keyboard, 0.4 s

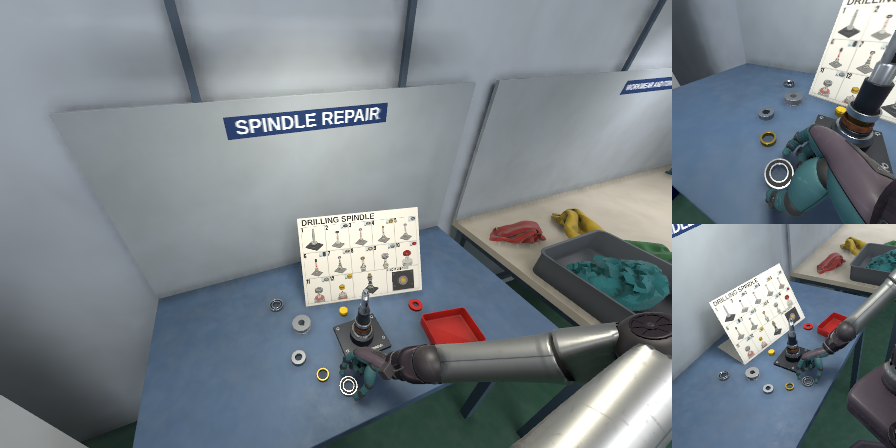R 36 745 327, -50 82 -29, -50 0 86, 35, tips 16 12 124, 15 80 125, 7 44 64, -10 41 57, -22 41 51. Base. Camera 765, 0 58 81, 100 0 0

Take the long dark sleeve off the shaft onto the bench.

> d53 r42 w26 e3 z4 thumb 0 1 0 index 0 -1 0 middle 0 -1 6 ring 0 0 3 little 0 0 4
